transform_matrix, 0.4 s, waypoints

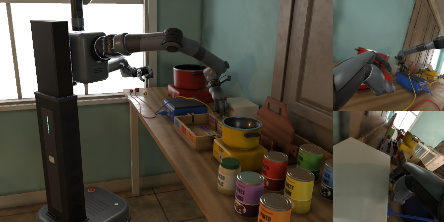R 441 -626 45, 5 -15 -99, -73 -68 7, 16, tips 9 34 121, 25 66 125, 6 67 125, -14 43 57. L 466 -77 140, -45 -81 -37, -65 58 -49, 24, tips 17 -19 123, 26 -74 125, 6 -44 75, -13 -40 66. Base. Camera -988 -1452 574, 73 61 -31, 65 -76 1
right matrix: 0.683 -0.729 0.048 0.441 -0.716 -0.681 -0.154 -0.626 0.145 0.071 -0.987 0.045; gripper: 0.016; thumb: 0.009 0.034 0.121; index: 0.025 0.066 0.125; middle: 0.006 0.067 0.125; ring: -0.014 0.043 0.057
left matrix: -0.612 -0.650 -0.450 0.466 -0.016 0.580 -0.815 -0.077 0.791 -0.491 -0.365 0.140; gripper: 0.024; thumb: 0.017 -0.019 0.123; index: 0.026 -0.074 0.125; middle: 0.006 -0.044 0.075; ring: -0.013 -0.040 0.066
base: 0.000 0.000 0.000

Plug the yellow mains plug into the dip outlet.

right matrix: 0.792 -0.601 0.104 0.443 -0.585 -0.797 -0.153 -0.627 0.175 0.061 -0.983 0.045; gripper: 0.001; thumb: 0.023 0.076 0.096; index: 0.023 0.037 0.114; middle: 0.006 0.042 0.112; ring: -0.013 0.042 0.056
left matrix: -0.611 -0.656 -0.444 0.468 -0.023 0.575 -0.818 -0.078 0.792 -0.489 -0.366 0.139; thumb: 0.016 -0.018 0.123; index: 0.026 -0.073 0.125; ring: -0.013 -0.040 0.067
